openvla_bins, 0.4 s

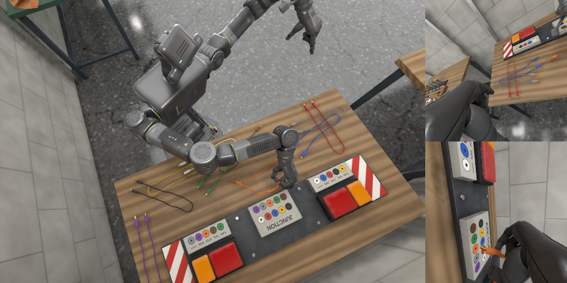R 266 179 795, -42 72 56, 75 62 -23, 1, tips 18 35 106, 19 57 108, 6 45 62, -10 43 55, -22 42 51. L 361 -401 796, 3 31 95, -75 -62 23, 72, tips 15 12 123, 15 -106 124, 6 -44 75, -10 -40 66, -21 -39 59. Base. Camera 1781, -4 -31 -95

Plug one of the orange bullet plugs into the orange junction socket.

119 166 123 83 89 126 0 127 119 135 126 135 135 128 129 126 128 129 128 128 129 127 128 128 128 128 128 128 191 128 128 128 128 128 128 128 128 128 128 128 128 128 128 128 128 128 128
